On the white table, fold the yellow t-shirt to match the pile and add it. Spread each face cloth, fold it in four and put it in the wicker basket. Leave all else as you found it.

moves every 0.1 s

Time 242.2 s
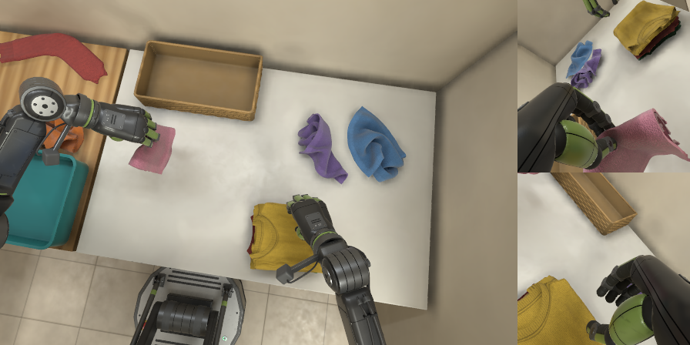C580 R518679256491600497472500596033t515523624i521571625m504571625r488571621l473573609e548638161 L426667304506600506401505516003t515463624i522445626m506444625r487450622l473450610e359639249

L496499498 B501500497
L495499498500499500500 B501500496
L493499498 B502500495
L491498497500499500500 B503500494
L490498497500498500500 B503500492
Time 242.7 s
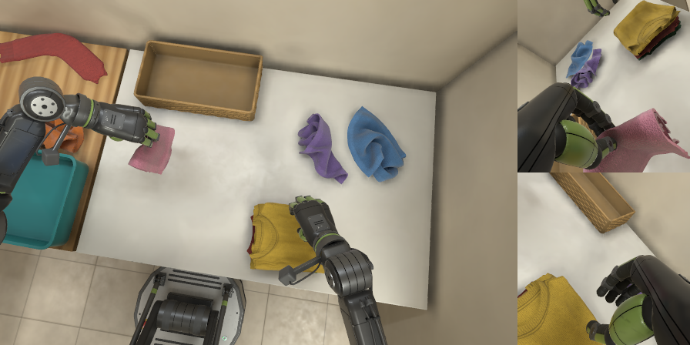C580 R520678255491600498474500596033t515523624i521571625m504571625r488571621l473573609e548638160 L426667304506600506401505516003t515463624i522445626m506444625r487450622l473450610e357640250

L490499497 B503500491
L489499496500498500500 B503499491
L487499495500498500500 B504499490
L486499495500497500500 B505500488
L485499496500497500500 B505500487
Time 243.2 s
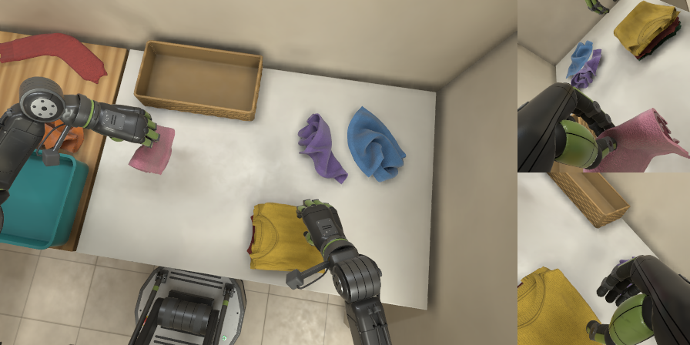C580 R524679253491600498477500597033t515523624i521571625m504571625r488571621l473573609e549638157 L427667303506600506401505516003t515463624i522445626m506444625r487450622l473450610e353642254

L482499496500497500500 B505500486
L482499494500497500500e480499497 B505499486
L482498494500497500500 B506499484
L481498494500497500500 B507500483
L480499494500497500500 B507500482
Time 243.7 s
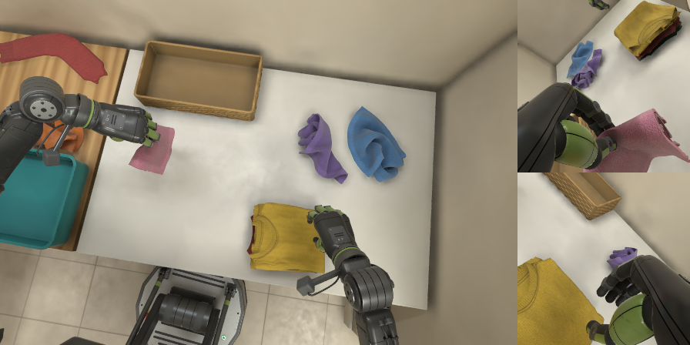C580 R530679250491600499483500599033t515523624i521571625m504571625r488571621l473573609e550638152 L427667303506600506401505516003t515463624i522445626m506444625r487450622l473450610e348642259

L478500495500496500500 B507499482
L477499493500496500500 B507499481
L477498492500496500500 B507500480
L476498493500496500500 B508500480
L475499493499496500500 B508499479
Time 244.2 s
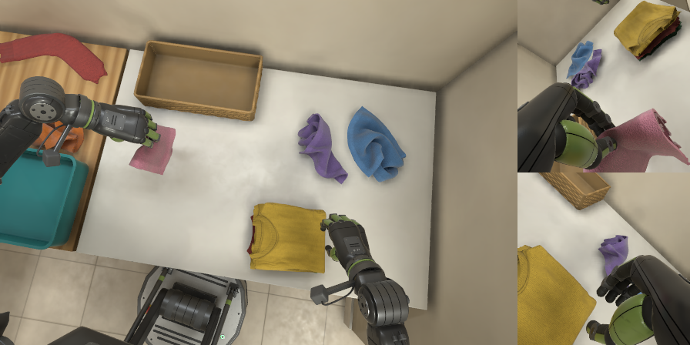C580 R538679245491600499490500600033t515523624i521571625m504571625r488571621l473573609e550638146 L427667303507600507401505516003t515463624i522445626m506444625r487450622l473450610e344644264

L474500494499496500500 B508499478
L475499493500496501500 B509499477
L474498492500495501500 B509499477
L473499492500495500500e473498489 B509499477
L472499492500495500500 B509500476
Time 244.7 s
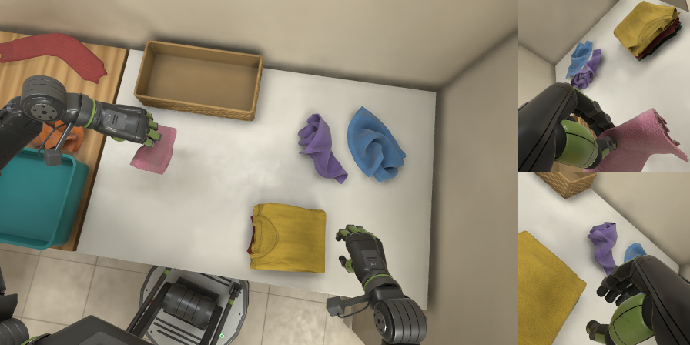C580 R547679239491600500499500600033t515523624i521571625m504571625r488571621l473573609e551638139 L427667303506600506401505516003t515463624i522445626m506444625r487450622l473450610e341645269

L472498492500496500500 B509500476
L472499493500496500500 B509499475
L471499492500495500500 B509499475
L472499491500495500500 B510499475
L472499492500495500500 B510499475
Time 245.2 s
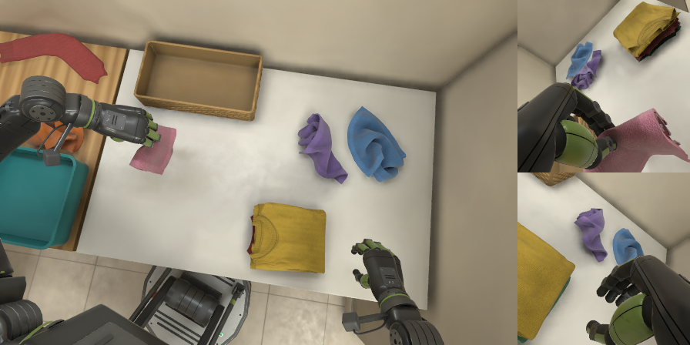C580 R555678231491600501508500600033t515523624i521571625m504571625r488571621l473573609e550638131 L427667303507600506402506516003t515463624i522445626m506444625r487450622l473450610e339645274

L472499493499495501500 B510499475
L471499492499495501500 B509500475
L471499491500495500500 B510500475
L471499491500495500500 B510499475
L471499492500495500500 B510499475
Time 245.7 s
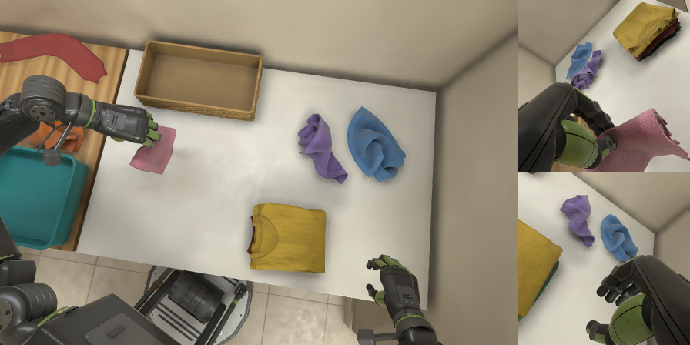C580 R563678222491600501517500599033t515523624i521571625m504571625r488571621l473573609e549638123 L427667303507600506402505516003t515463624i522445626m506444625r487450622l473450610e337644277

L473498492500495500500 B509499475
L473498492500495500500 B509499475
L472499492500495501500 B509499475
L472499492500496501500 B509499476
L473499493500496500500 B509499476
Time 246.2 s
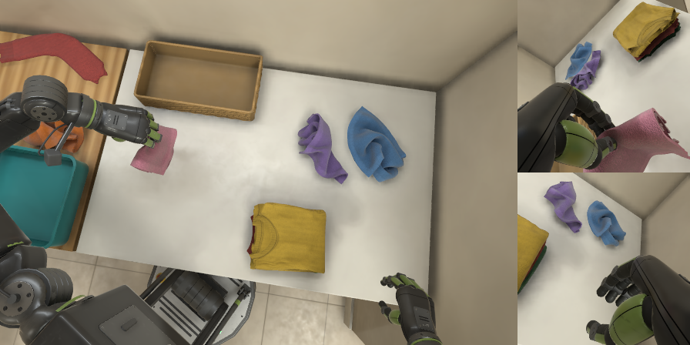C580 R571678213491600502526500596033t515523624i521571625m504571625r488571621l473573609e547638116 L428667303506600506402505517003t516463624i522445626m506444625r487450622l473450610e337642278

L474499493500495500500 B509500477
L475499493500495500500 B509500477
L475499494500496501500 B509499478
L475499493500496501500e482499479 B508499478
L477499493500496500500 B508499479
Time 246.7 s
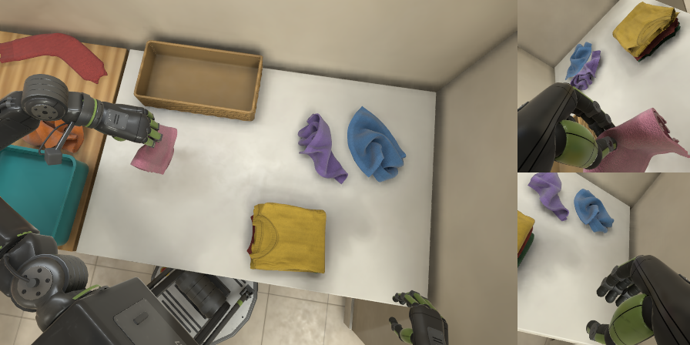C580 R576678204492600503534500594033t515523624i521571625m504571625r488571621l473573609e545639109 L428667303506600506402505517003t516463624i522445626m506444625r487450622l473450610e337640277

L477499494500496500500 B508500480
L478499494500496501500 B507500481
L479499495500496501500 B507499481
L480499495499497500500 B507499482
L482499495499497500500 B507500483
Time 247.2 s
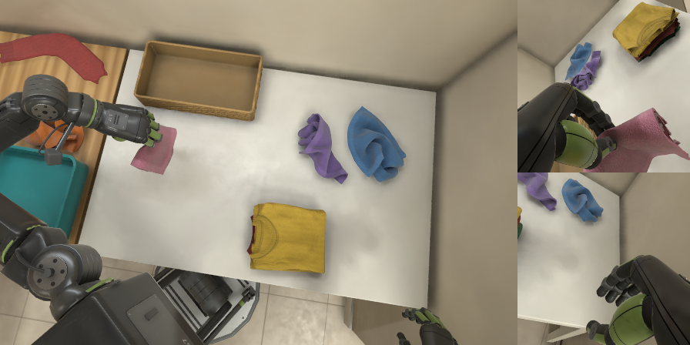C580 R581678195492600504541500591033t515523624i521571625m504571625r488571621l473573609e542639104 L428667303506600506402505517003t516463624i522445626m506444625r487450622l473450610e338639275

L483499496500497500500 B506500484
L483499496500497500500 B506499485
L484499496500497501500 B505499486
L485499496500497501500 B505500487
L487499496500497500500 B504500488
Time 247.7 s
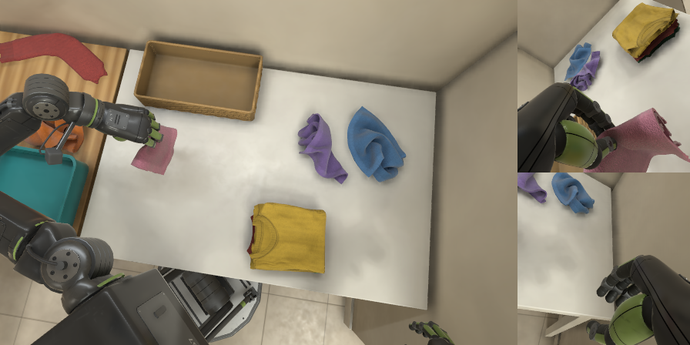C580 R584678189492600504546500589033t515523624i521571625m504571625r488571621l473573609e540639099 L429667303506600506402505517003t516463624i522445626m506444625r487450622l473450610e340639272

L488500497500498500500 B504500489
L489500498500498500500 B504500489
L490499498 B504500491
L492499498500499500500 B503499492
L493499498500498501500 B502499493
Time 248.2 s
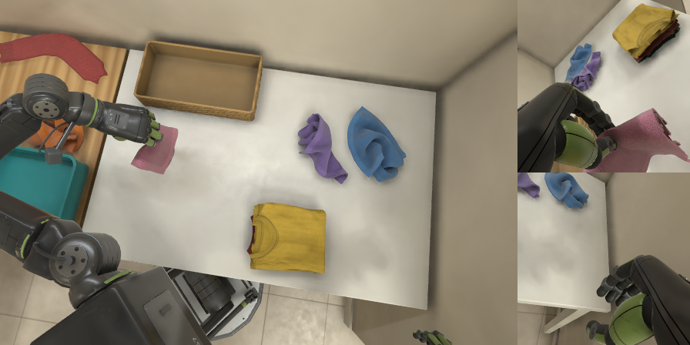C580 R585678185492600504549500587033t515523624i521571625m504571625r488571621l473573609e538639097 L429667303507600506402506518003t516463624i522445626m506444625r487450622l473450610e342639270

L494499498 B502500494
L495499499 B502500496
L497500500 B501500497
L498500500500499500500
L499499500
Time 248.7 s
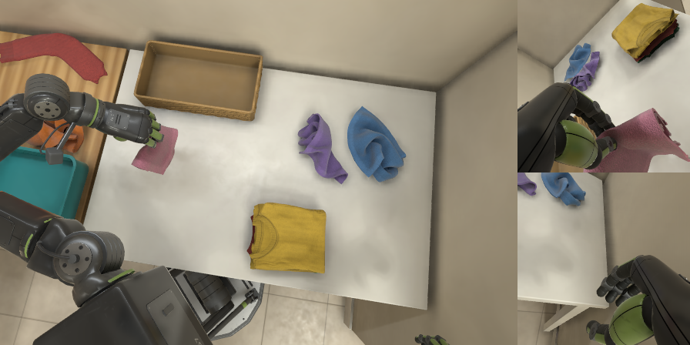C580 R586678183492600504551500586033t515523624i521571625m504571625r488571621l473573609e538639096 L429667303506600506402505518003t516463624i522445626m506444625r487450622l473450610e342639269

hold
hold
hold
hold
hold
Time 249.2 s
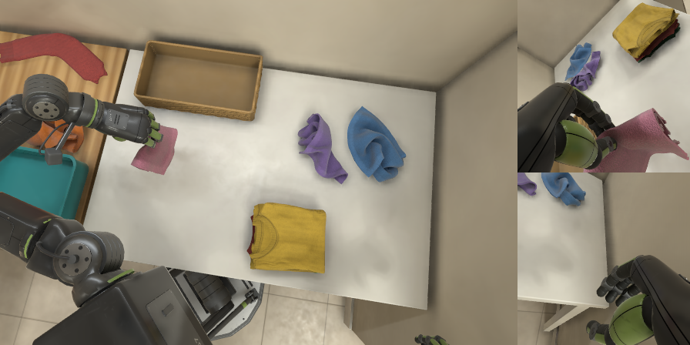C580 R586678183492600504551500586033t515523624i521571625m504571625r488571621l473573609e538639096 L429667303506600506402505517003t516463624i522445626m506444625r487450622l473450610e342639269

hold
hold
hold
hold
hold
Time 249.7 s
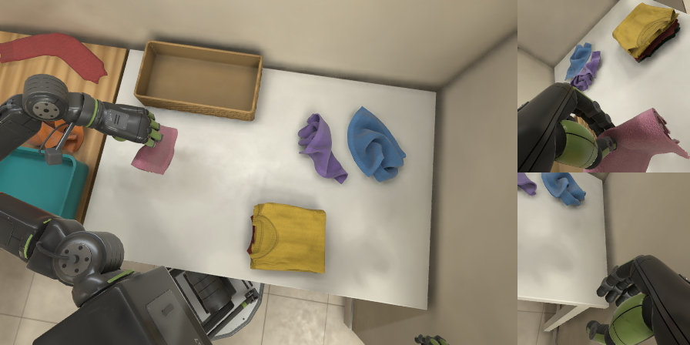C580 R586678183492600504551500586033t515523624i521571625m504571625r488571621l473573609e538639096 L429667303506600506402505517003t516463624i522445626m506444625r487450622l473450610e342639269

hold
hold
hold
hold
hold
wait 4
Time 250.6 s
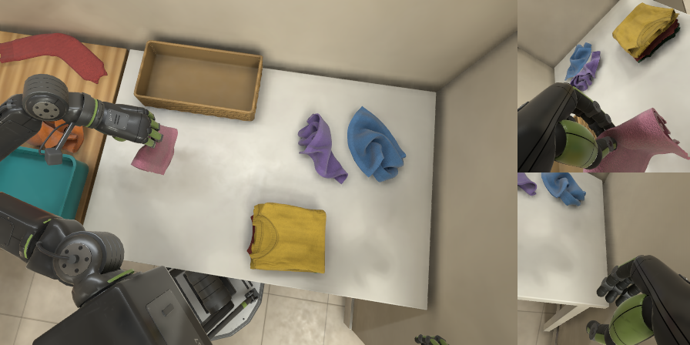C580 R586678183492600504551500586033t515523624i521571625m504571625r488571621l473573609e538639096 L429667303506600506402505517003t516463624i522445626m506444625r487450622l473450610e342639269

R500500505 L502499504
R499500511 L504499508500500499500
R498499517 L506499513
R497499522500499500500 L507498517500499499500
R495500528499499499500 L509498522500499498500
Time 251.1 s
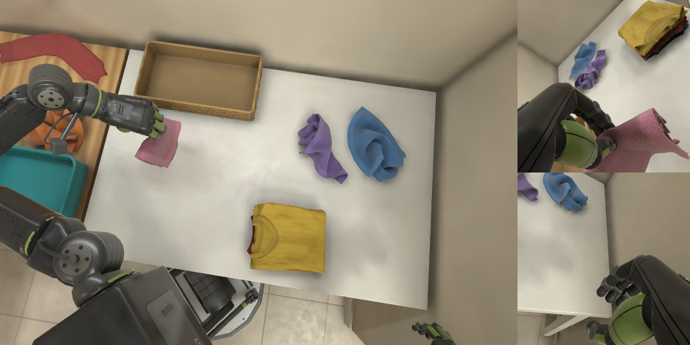C580 R585678189492600505550500586033t515523624i521571625m504571625r488571621l473573609e541638099 L431667308508600506402506517003t516463624i522445626m506444625r487450622l473450610e344639273

R494500533499499499500 L511498525500500497500
R494499537500498499500 L512499527500500497500
R494499538 L513499528499499497500
R493500537500499500500e514492528 L514499528499499497500
R492500536500498500500e512491527 L514499527500499496500
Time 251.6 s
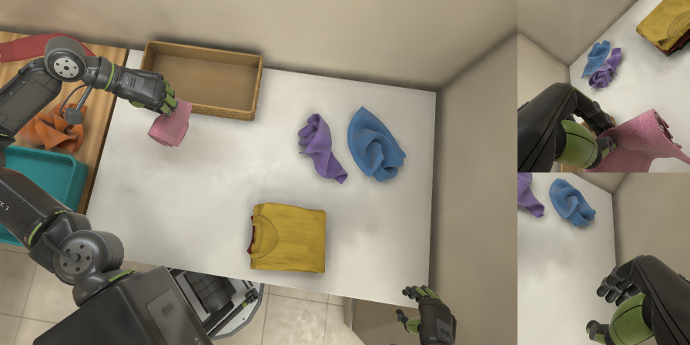C580 R581678208493600503548500588033t515523624i521571625m504571625r488571621l473573609e549634113 L437666323513599504402512516003t515463624i522445626m506444625r487450622l473450610e351639284

R492499536500498499500 L514499527500500496500
R492499536500498499500 L513499526500500496500
R492500536 L514499526500500496500
R491501535500498500500 L514499526500499496500
R491502535 L515499526500499496500
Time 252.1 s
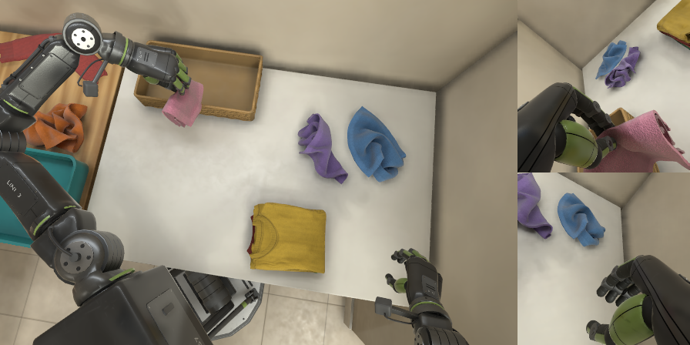C580 R576679228494600502545501590033t515523624i521571625m504571625r488571621l473573609e554632130 L445666337521598503403520516003t515463624i522445626m506444625r487450622l473450610e359641294

R490503535501498500500e505496531 L514499525500500496500
R490504534501498500500e504497532 L515500525500500496500
R490505534500498500500e503500534 L515501525500500496500
R489507534500497500500e502502534 L515502524500500495500
R489508534501497499500e500501533 L515503524500499495500
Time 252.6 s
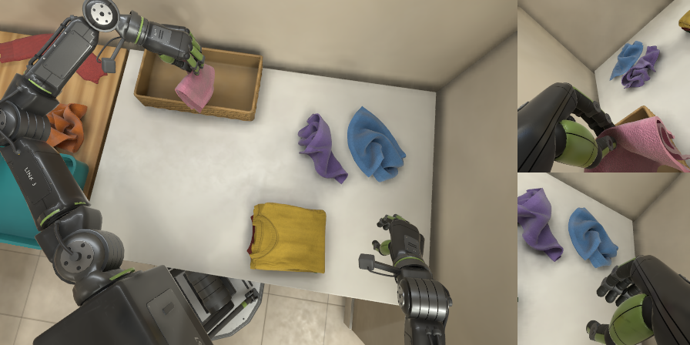C580 R570682250493600502540501592033t515523624i521571625m504571625r488571621l473573609e556631148 L454667353529596502406529516003t516462624i522444626m506444625r487450622l473450610e370642303

R489507533501498499500 L515503523500499495500
R489508530500498500500 L515504521500500495500i496530484
R490506526501498500500 L513503518500500496500t507454470m499516492
R492505521501498500500 L511502515500500497500
R494504515 L508500510500499497500r500502500
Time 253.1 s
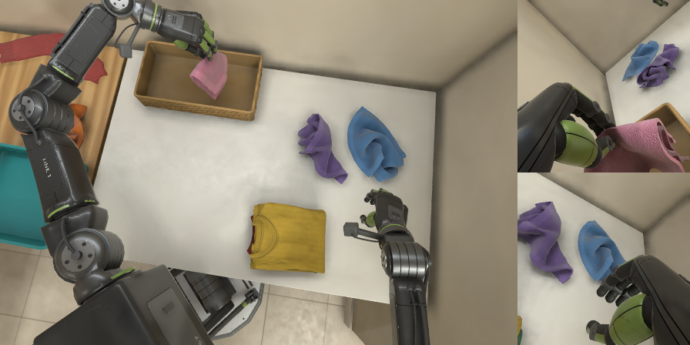C580 R564687265493600502537500593033t515523624i521571625m504571625r488571621l473573609e555633163 L462670364536593501408536515003t515462624i522444626m505443626r487450622l473450610e381644309

R496502510 L506500506
R498500505 L503499503500500499500
hold
hold
hold
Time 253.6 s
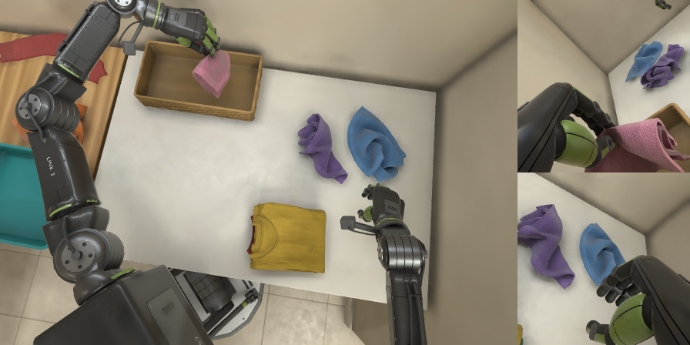C580 R564687267493600503537500593033t515523624i521571625m504571625r488571621l473573609e554634166 L463670366538593501408537515003t515462624i522444626m505443626r487451623l473450610e384644310

hold
hold
R500499497 L500498497
R501499497
hold
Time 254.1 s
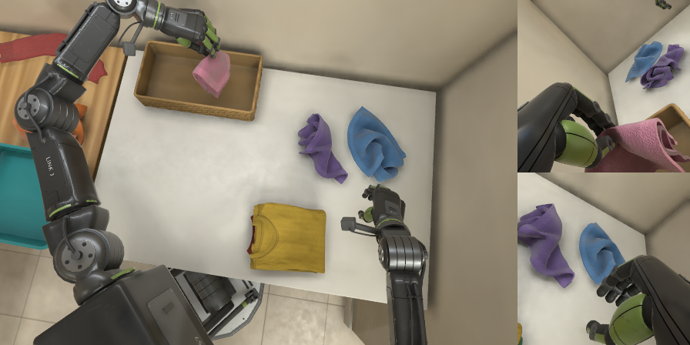C580 R564687267493600503537500593033t515523624i521571625m504571625r488571621l473573609e554634165 L463670365538593501408537515003t515462624i522444626m505443626r487451623l473450610e383644310

R500499498
hold
hold
hold
hold
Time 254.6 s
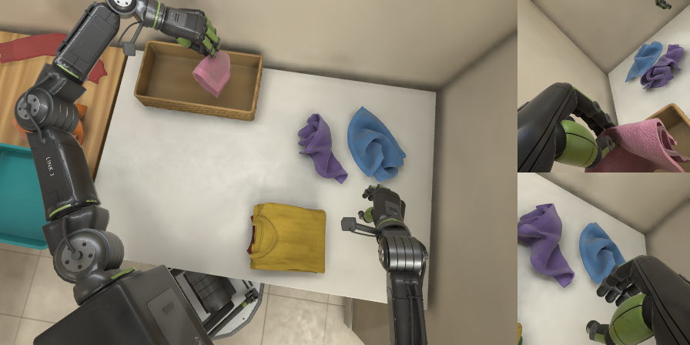C580 R564687267493600503537500593033t515523624i521571625m504571625r488571621l473573609e554634165 L463670365538593501408537515003t515462624i522444626m505443626r487451623l473450610e383644310

hold
hold
hold
hold
hold
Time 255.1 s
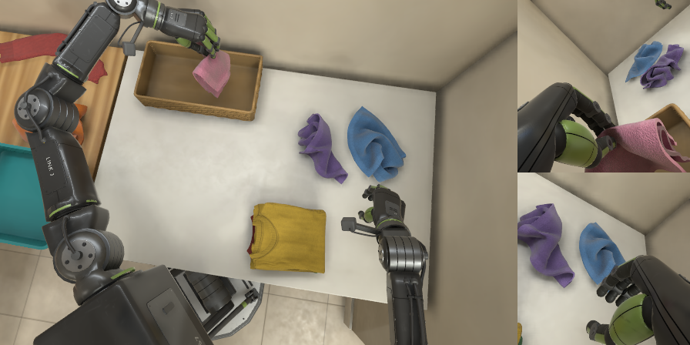C580 R564687267493600503537500593033t515523624i521571625m504571625r488571621l473573609e554634165 L463670365538593501408537515003t515462624i522444626m505443626r487451623l473450610e383644310

hold
hold
L503500498
L507503498
L512507498
L514510498
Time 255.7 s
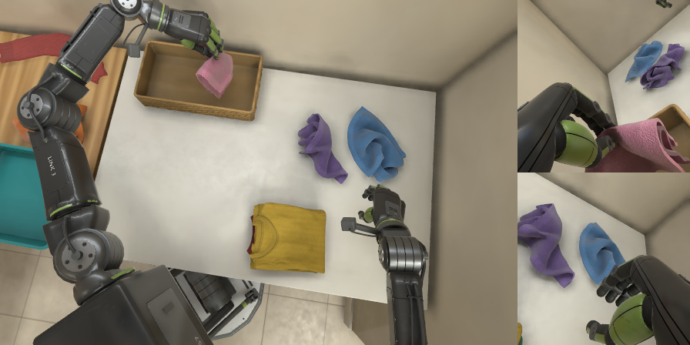C580 R564687266493600503537500593033t515523624i521571625m504571625r488571621l473573609e554634165 L465671365538593501408537515003t515462624i522444626m505443626r487451623l473450610e385645311

L515512498
L514513499
L512515499
L510515499
L506515499
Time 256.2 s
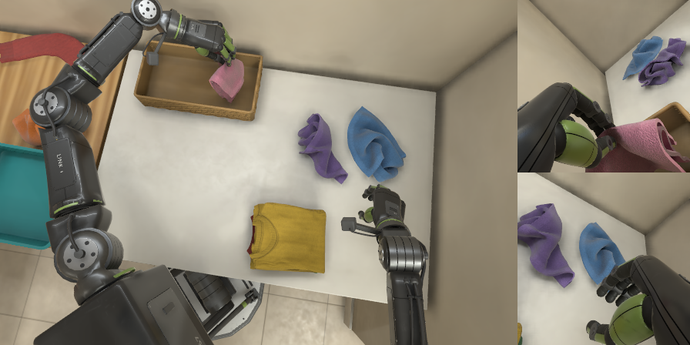C580 R564687267493600503537500593033t515523624i521571625m504571625r488571621l473573609e554634165 L473679365538593501408537515003t515462624i522444626m505443626r487451623l473450610e389647312

L504514499
L501515499
L499516499
L494517500
L490517500e498500500
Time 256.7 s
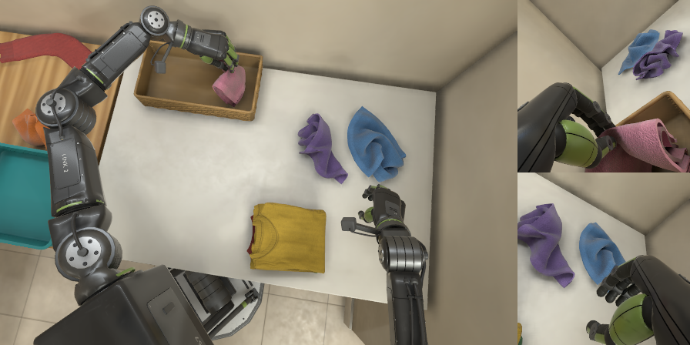C580 R564687267493600503537500593033t515523624i521571625m504571625r488571621l473573609e554634165 L474690366538593501408537515003t515462624i522444626m505443626r487451623l473450610e390650312

L487514501
L486509501
L485505500
L484502501
L481501502500500501500
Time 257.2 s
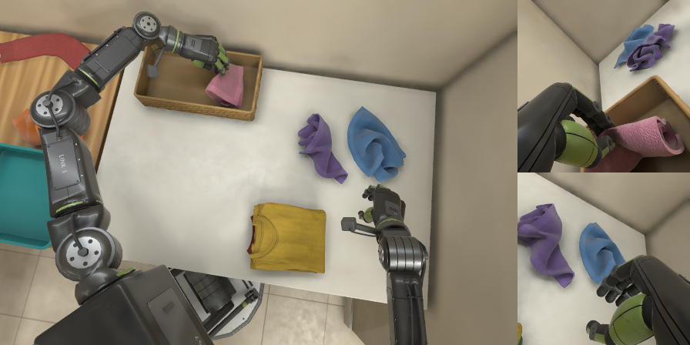C580 R564687267493600503537500593033t515523624i521571625m504571625r488571621l473573609e554634165 L466695367538593501408537515003t515462624i522444626m505443626r487451623l473450610e386649311

L480500502
L479499502499500501500
L478499502
L478499502500500502500
L479500502
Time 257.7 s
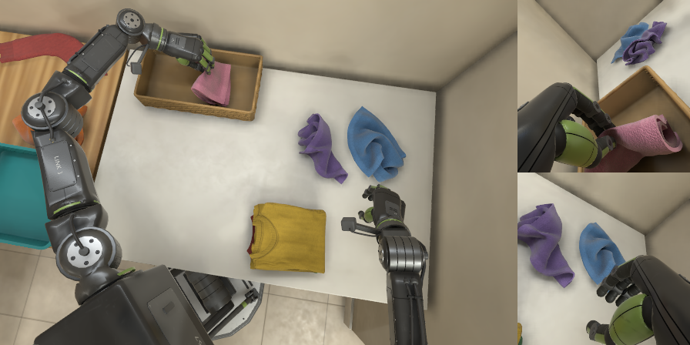C580 R564687267493600503537500593033t515523624i521571625m504571625r488571621l473573609e554634165 L455696369536593500408535515003t515462624i522444626m505443626r487451623l473450610e383648310

L480501502500501502500
L481502502499501502500
L483504502499500503500
L483507501500500504500
L483509501500500504500
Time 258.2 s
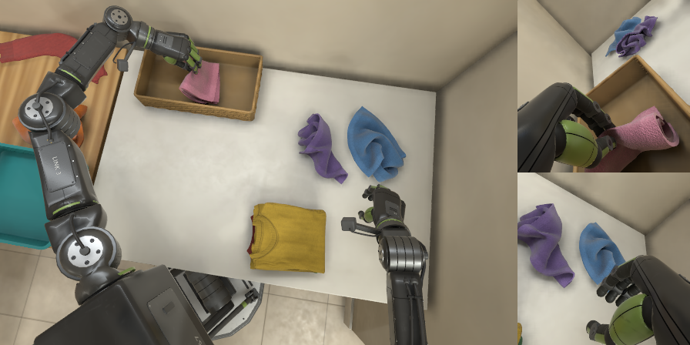C580 R564687267493600503537500593033t515523624i521571625m504571625r488571621l473573609e554634165 L445699371532595499406531515003t515462624i522444626m505444626r487451623l473450610e382648309

L483509501500500504500
L484510501500500505500
L485511501501500505500
L485511501501500505500l500501500
L485511501501500505500
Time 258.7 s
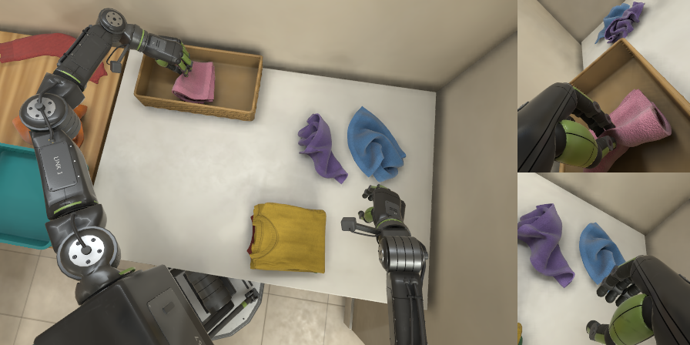C580 R564687267493600503537500593033t515523624i521571625m504571625r488571621l473573609e554634165 L436705372524597500404523515003t515462624i522444626m505444626r487451623l473450610e382649309

L486511501501500505500
L486512501501500506500
L486512501501500506500
L486511501501500505500
L488510500501500504500
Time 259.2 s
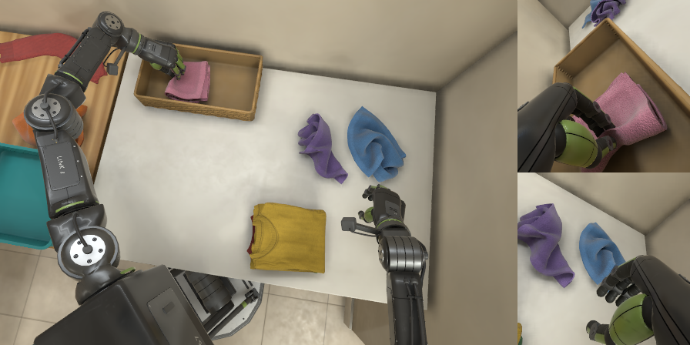C580 R564687267493600503537500593033t515523624i521571625m504571625r488571621l473573609e554634165 L428712373514599501402514516003t515462624i522445626m505444625r487451623l473450610e383651310

L489509500501500503500
L492506500501500502500
L494504499500500502500
hold
hold
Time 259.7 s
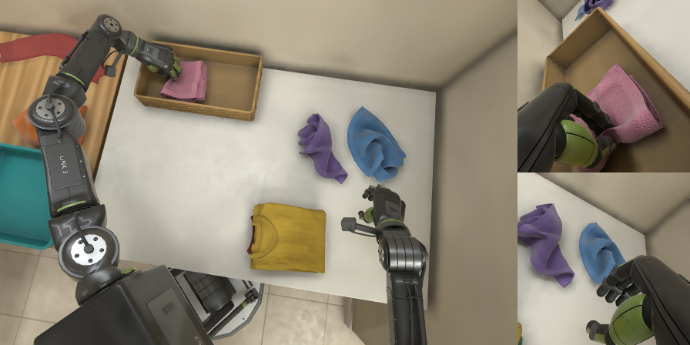C580 R564687266493600503537500593033t515523624i521571625m504571625r488571621l473573609e554634165 L424716374511599501402511516003t515462624i522445626m505444625r487451622l473450610e384652310

hold
L501495499501500500500
L503490498500500498500
L505484498500500497500
L508479498500500496500
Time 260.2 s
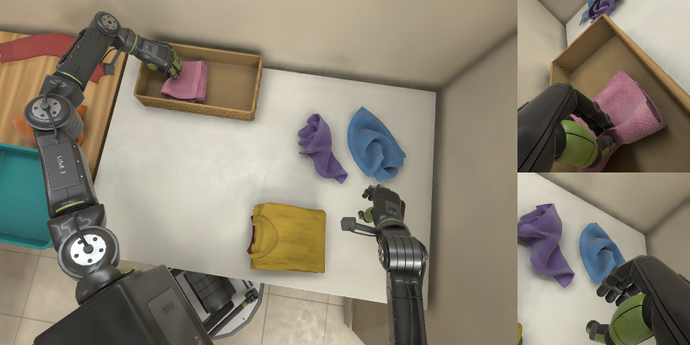C580 R564687267493600503537500593033t515523624i521571625m504571625r488571621l473573609e554634165 L426711374514599501402514516003t515462624i522445626m505444625r487451622l473450610e383651310

L511474497499500495500
L514472496499500493500
L517472496499500492500
L518473495499500492500
L520474495499499492500
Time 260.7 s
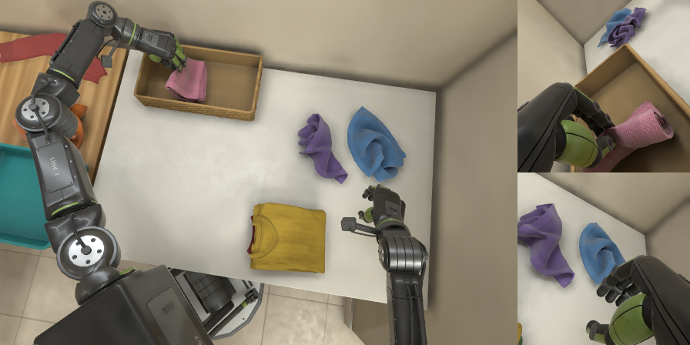C580 R564687267493600503537500593033t515523624i521571625m504571625r488571621l473573609e554634165 L435698372527596499405527516003t515462624i522444626m505444626r487451622l473450610e381648309

L522475495500499492500
L525475494500500492500t507454470
L527477494500500491500
L528479494500499491500
L528483493500499492500
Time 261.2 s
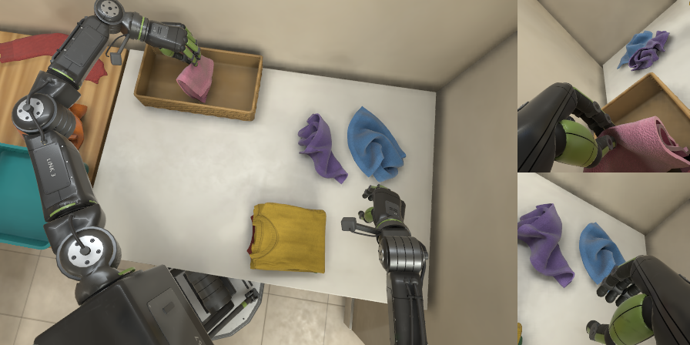C580 R564687267493600503537500593033t515523624i521571625m504571625r488571621l473573609e554634165 L449686370541591500410541514002t516461624i522444626m505444626r487451623l473450610e380647309

L529488493500499492500
L529493493499500493500
L530496494499500494500e510501505
L530498494499500494500
L531499493500500495500
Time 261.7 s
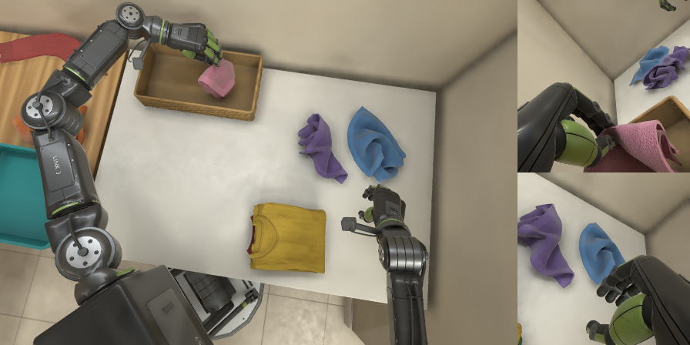C580 R564687267493600503537500593033t515523624i521571625m504571625r488571621l473573609e554634165 L466684367551586498415551514002t516461624i522443627m505443626r487451623l473450610e384648310

L530500493500500496500
L527498494500499496500
L523498495500499497500
L517499495500500498500
L512499496500500498500e507507502
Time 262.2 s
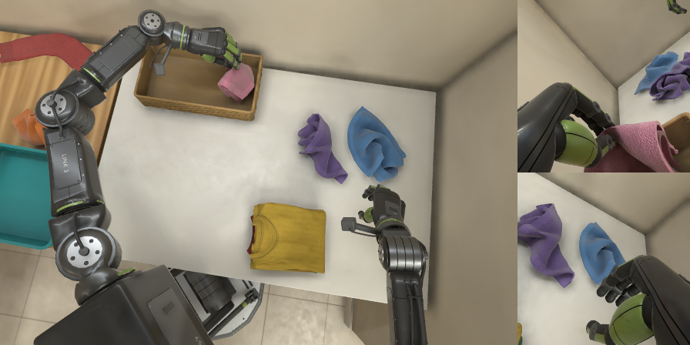C580 R564687267493600503537500593033t515523624i521571625m504571625r488571621l473573609e554634165 L478684365555583498418555513002t516460623i522443627m505443626r487451623l473450610e389650312

Le504507501
L501498498
hold
hold
hold
